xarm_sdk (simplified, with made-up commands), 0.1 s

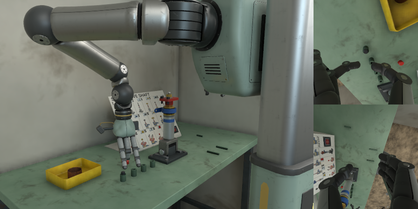R 457 -307 280, 0 0 -100, -85 -53 0, 63, tips 0 -41 144, 23 40 146, 0 40 146, -23 39 147. L 344 264 88, -1 -1 -100, 98 -22 -1, 23, tips 0 21 129, 23 -102 129, 0 -20 131, -23 -102 129. Base. Camera -437 635 423, 83 -54 -16, -55 -84 0
right.set_servo_cartesian([456.9, -306.7, 280.2, -179.8, -0.1, -58.3])
right.set_gripper_position(425)
right.move_thumb(0.0, -41.2, 144.5)
right.move_index(23.0, 39.5, 146.3)
right.move_middle(0.0, 39.5, 146.4)
right.move_ring(-23.0, 39.4, 146.6)
left.set_servo_cartesian([343.7, 264.3, 87.9, -179.6, 0.5, 77.5])
left.set_gripper_position(156)
left.move_thumb(0.0, 21.3, 128.8)
left.move_index(23.0, -102.3, 129.4)
left.move_middle(0.0, -19.6, 131.0)
left.move_ring(-23.0, -102.5, 129.4)
base.move(0.0, 0.0, 0.0)

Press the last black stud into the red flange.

right.set_servo_cartesian([457.1, -307.3, 279.6, -179.8, 0.0, -58.3])
right.set_gripper_position(430)
right.move_thumb(0.0, -41.7, 144.5)
right.move_index(23.0, 39.9, 146.4)
right.move_middle(0.0, 39.9, 146.5)
right.move_ring(-23.0, 39.8, 146.6)
left.set_servo_cartesian([342.7, 267.1, 84.5, -179.7, 0.3, 77.5])
left.set_gripper_position(157)
left.move_thumb(0.0, 21.6, 128.9)
left.move_index(23.0, -102.5, 129.2)
left.move_middle(0.0, -18.9, 130.9)
left.move_ring(-23.0, -102.1, 129.4)
